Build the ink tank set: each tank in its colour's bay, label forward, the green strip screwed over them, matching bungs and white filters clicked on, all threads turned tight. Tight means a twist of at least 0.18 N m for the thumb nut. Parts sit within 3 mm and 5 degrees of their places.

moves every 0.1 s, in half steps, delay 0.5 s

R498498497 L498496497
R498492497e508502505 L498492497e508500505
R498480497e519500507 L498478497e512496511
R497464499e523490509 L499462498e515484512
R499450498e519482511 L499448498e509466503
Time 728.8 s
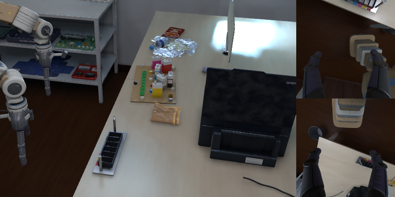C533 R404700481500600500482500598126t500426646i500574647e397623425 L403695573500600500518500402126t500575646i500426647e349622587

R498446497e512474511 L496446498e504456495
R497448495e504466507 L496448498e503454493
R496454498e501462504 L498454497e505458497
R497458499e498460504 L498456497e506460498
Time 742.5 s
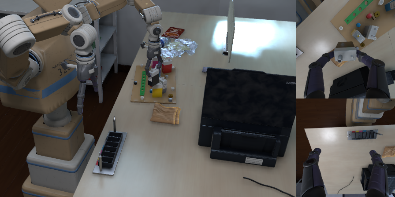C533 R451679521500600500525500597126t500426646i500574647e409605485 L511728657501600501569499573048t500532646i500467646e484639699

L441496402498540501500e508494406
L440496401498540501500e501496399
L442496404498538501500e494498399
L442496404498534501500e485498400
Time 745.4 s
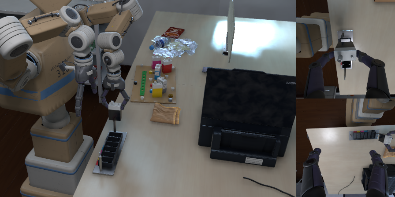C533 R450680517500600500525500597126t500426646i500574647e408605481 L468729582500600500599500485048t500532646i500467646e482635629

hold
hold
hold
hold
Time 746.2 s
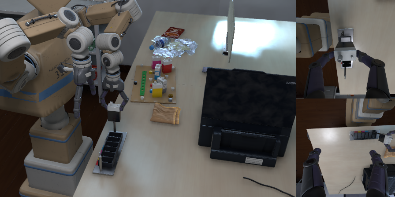C533 R450680516500600500525500597126t500426646i500574647e407605480 L468729581500600500599500485048t500532646i500467646e482635627

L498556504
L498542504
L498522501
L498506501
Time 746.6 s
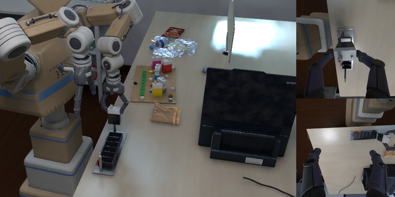C533 R450680516500600500525500597126t500426646i500574647e407605480 L468735581500600500599500484048t500532646i500467646e482638626

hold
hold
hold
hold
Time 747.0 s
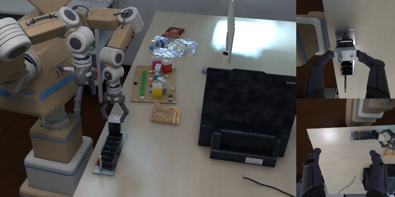C533 R450680516500600500525500597126t500426646i500574647e407605480 L468746581499600500599501484048t500532646i500467646e484647625

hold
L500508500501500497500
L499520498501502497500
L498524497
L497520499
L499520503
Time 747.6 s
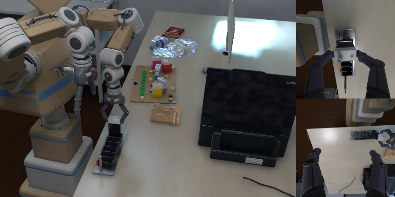C533 R450680516500600500525500597126t500426646i500574647e407605480 L468746581500600500599500484048t500532646i500467646e484647624

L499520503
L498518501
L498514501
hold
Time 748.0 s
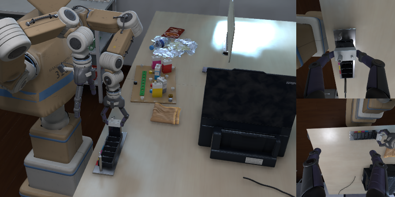C533 R450680516500600500525500597126t500426646i500574647e407605480 L468751580501600500599499483048t500532646i500467646e483650623

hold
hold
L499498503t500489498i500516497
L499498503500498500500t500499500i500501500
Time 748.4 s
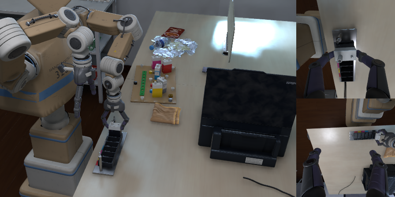C533 R450680516500600500525500597126t500426646i500574647e407605480 L468755580501600500599500483048t500532646i500467646e483654622

L499498503500496500500t500502500i500498500
L498492504t500504500i500496500
L497470502t500507500i500494500
L499444506500498500500t500507500i500494500
L509432528500494500500t500504500i500497500e508442531
L516434554500490500500e519446555
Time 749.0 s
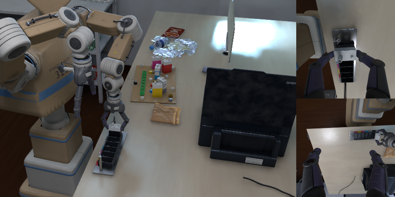C533 R450680516500600500525500597126t500426646i500574647e407605480 L468756580501600500599499483049t500532646i500467647e483655622

L525456579500486500500e529464577
L534482597500480500500
L537498605501476502500
L535500606501474502500
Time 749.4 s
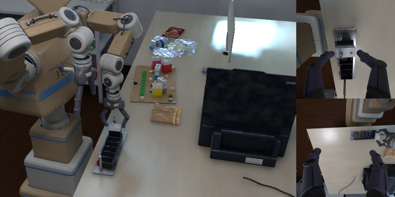C533 R450680516500600500525500597126t500426646i500574647e407605480 L468750580501600500599499485061t500539646i500461647e483651623

L533500602502472499500
L533498602502470499500
L535498601500468500500e495498603
L536500603500466500500
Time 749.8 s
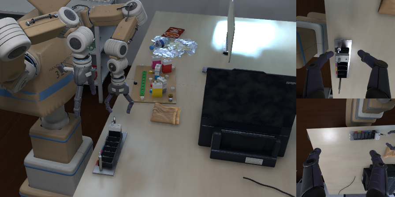C533 R450680516500600500525500597126t500426646i500574647e408605480 L474741595501600500600499495063t500540646i500460647e489642638

L536500603500466500500
L533500602501466502500
L536498603502464499500
L534498600502462499500
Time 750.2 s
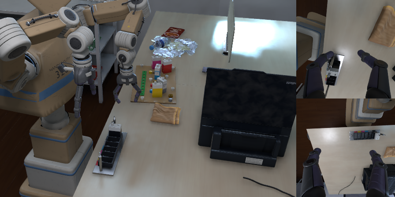C533 R450680516500600500525500597126t500426646i500574647e407605480 L481741617501600500599499516063t500540646i500460647e492643661

L536498603500462500500e454524587
R497498499 L535498601500462500500
L534500600502464499500
L535500601502464499500
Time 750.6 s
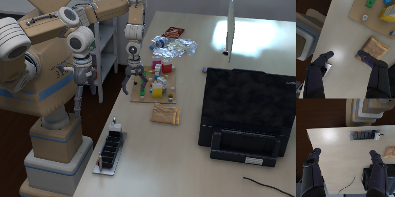C533 R450680516500600500525500597126t500426646i500574647e407605480 L489742639500600499591500540063t500540646i500460647e488643685

L535498601502464499500
L535498601502464499500
L535498601502466499500
L535498599502468499500e484504513
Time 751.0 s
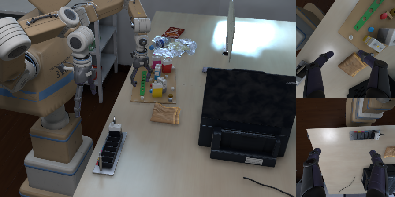C533 R450679516500600500525500597126t500426646i500574647e407605480 L497742660500600499577501564063t500540646i500460647e478647704

L534498597502470499500e493500504
L537496598502472499500
L535496599502474499500
L535496594503476498500
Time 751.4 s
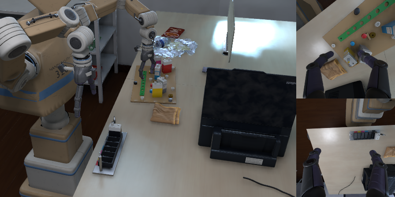C533 R450679516500600500525500597126t500426646i500574647e407605480 L505742683500600499557501582063t500540646i500460647e468651715

L530498579503478498500
L523496557502484499500
L512496530502490499500
hold
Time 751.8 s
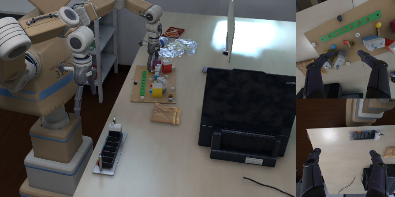C533 R450680516500600500525500597126t500426646i500574647e407605480 L513743704500600499537501593063t500540646i500460647e465652718

hold
hold
hold
hold
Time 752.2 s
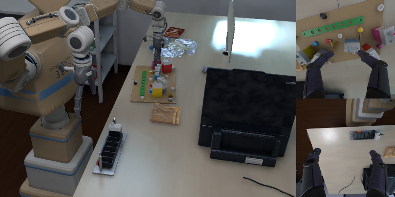C533 R450679517500600500525500597126t500426646i500574647e407605480 L519743721500600499522501598063t500540646i500460647e469653715

L498496497
L496496493
hold
hold
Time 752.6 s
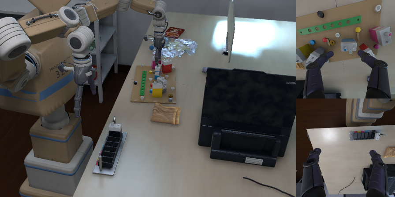C533 R450679516500600500525500597126t500426646i500574647e407605480 L520743723500600499520500598063t500540646i500460647e469653714

hold
B500501500
B500506500
L497496499 B499511500
B499509500
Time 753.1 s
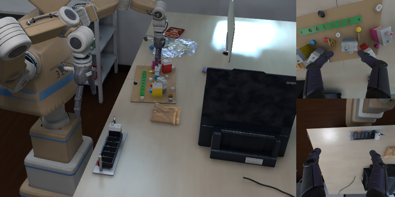C533 R450679516500600500525500597126t500426646i500574647e407605480 L519743722500600500520500598063t500540646i500460647e469653715

hold
hold
hold
hold
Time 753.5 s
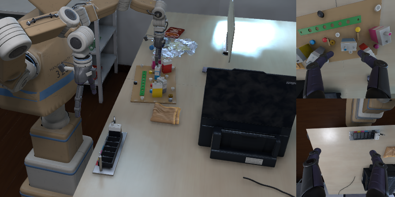C533 R450680517500600500525500597126t500426646i500574647e408605481 L520743723500600500520500598063t500540646i500460647e469653715

hold
hold
hold
hold
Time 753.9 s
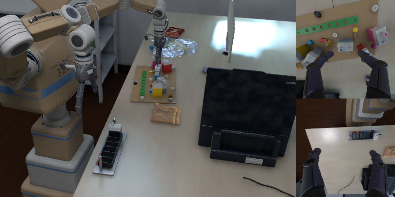C533 R450680520500600500525500597126t500426646i500574647e408605483 L520743725500600500520500598063t500540646i500460647e470653718

hold
hold
hold
hold
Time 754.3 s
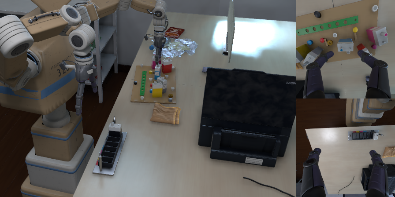C533 R450679520500600500525500597126t500426646i500574647e408605483 L520743726500600499520500598063t500540646i500460647e470653718

hold
hold
L496496501
hold
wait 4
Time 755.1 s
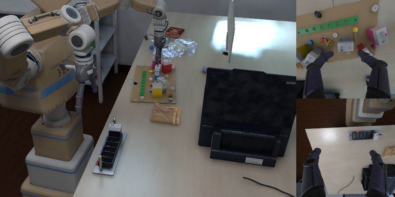C533 R450679520500600500525500597126t500426646i500574647e408605483 L520743725500600499520500598063t500540646i500460647e470653718

hold
L498520497
L498544497
L499550498e515534490
L499542498e512536492
L497532499
L496520501502500499500
L496508498
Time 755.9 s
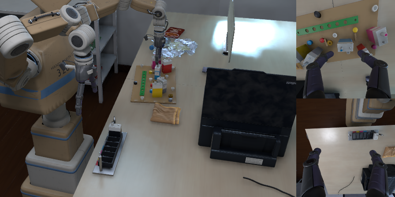C533 R450679520500600500525500597126t500426646i500574647e408605483 L520745726500600499520500598063t500540646i500460647e470654718

hold
hold
hold
L497496499t500495500i500505500
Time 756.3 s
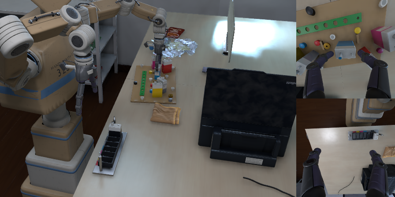C533 R451680520500600500525500597126t500426646i500574647e408605483 L520755726500600500520500598063t500540646i500460647e472660716

L497496499500502500500
L497496499500504500500t500495500i500505500
L496496498500504500500t500495500i500505500
L496496498500504500500t500495500i500505500
Lt500495500i500505500
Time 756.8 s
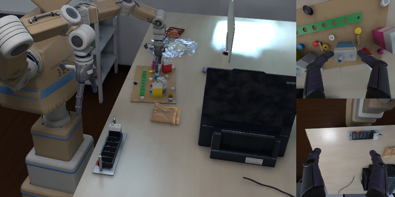C533 R450679520500600500525500597126t500426646i500574647e408605483 L520756726500600500520500598063t500540646i500460647e472661716

L497496499500502500500t500495499i500507499
L499496498500504500500t500488497i500518496
Lt500481494i500529491
L496490498500504500500t500480494i500531490
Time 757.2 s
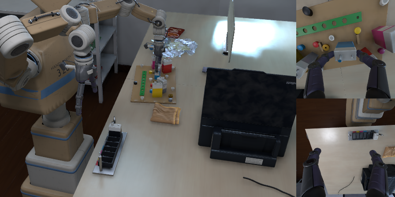C533 R450679520500600500525500597126t500426646i500574647e408605483 L520756726500600500523500597052t500534646i500465647e472661716

L493468493500504500500t500479494i500532490
L492442484502506499500
L486426464500512500500
L477418443500516500500
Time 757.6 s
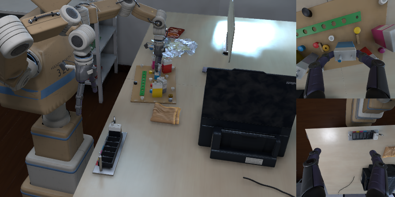C533 R450679520500600500525500597126t500426646i500574647e408605483 L520756726500600500525500597049t500532646i500467647e472661716

L470420429500520500500
L469426420500522500500e485470507
L466446410499524503500e496472501
L463466402499526503500e506472491
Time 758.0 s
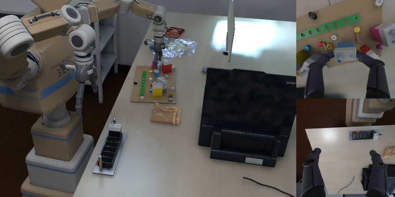C533 R450679520500600500525500597126t500426646i500574647e408605483 L519749723500600500529500596048t500531646i500467647e470658718

L460482397499530503500e513476487
L460492397498530501500e522482479
L457494394498532501500
L459494396497532502500
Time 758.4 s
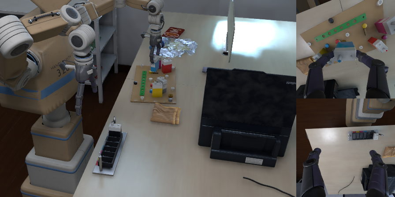C533 R450680520500600500525500597126t500426646i500574647e408605483 L514734709501600501543499590048t500531646i500467647e464652722

L459494396498532504500
L457494394499534503500
L460494395498534501500e548476438
L459494393498536501500e550476427
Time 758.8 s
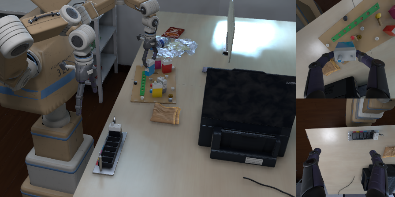C533 R450679520500600500525500597126t500426646i500574647e408605483 L506731688501600501561498579048t500531646i500467647e466647720

L457494394498534501500e549480418
L457496394498534501500e547482410
L460496397499534503500e542484406
L459494396499534503500e536488398
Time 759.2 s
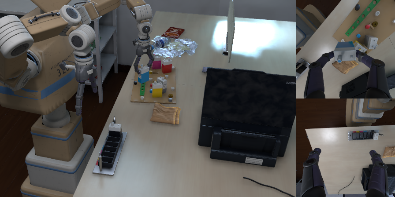C533 R450680520500600500525500597126t500426646i500574647e408605483 L498730666501600501578499562048t500531646i500467647e474644712

L461492399498532501500e526490400
L461494399498530501500e519492397
L462494401498530501500e511494395
L461494399498530501500e503498395
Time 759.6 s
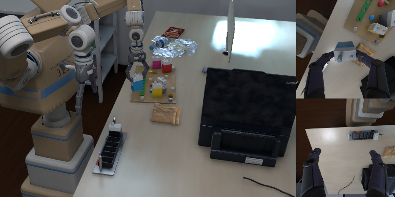C533 R450680520500600500525500597126t500426646i500574647e408605483 L490729644501600501591499541048t500531646i500467647e484639695

L461494399498528501500e495498396
L461496399497526499500e486498397
L460498402497522499500
L463500407500522500500
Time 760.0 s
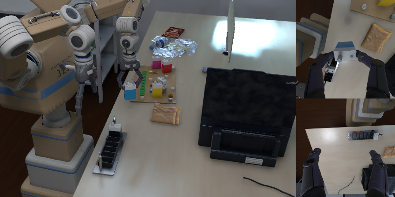C533 R450679519500600500525500597126t500426646i500574647e408605483 L482729622500600501598500518048t500531646i500467647e490636672

L470500424500520500500
L476500441497516499500
L488500470497508499500
L495498492
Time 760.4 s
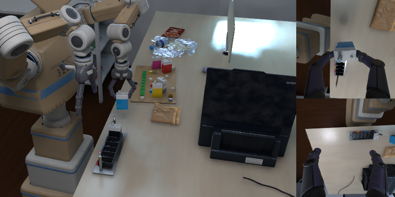C533 R450680519500600500525500597126t500426646i500574647e408605483 L474728600500600500600500498048t500531646i500467647e489635649

hold
hold
hold
hold
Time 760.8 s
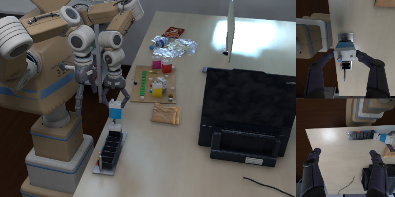C533 R450680519500600500525500597126t500426646i500574647e408605483 L469729585500600501599500485048t500531646i500467647e484636632

L501498504
L500498507
hold
hold
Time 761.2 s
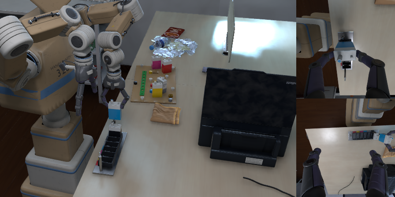C533 R450680519500600500525500597126t500426646i500574647e408605483 L468729585500600500599500485048t500531646i500467647e483637631

hold
B500496500
B502485499
B503470499
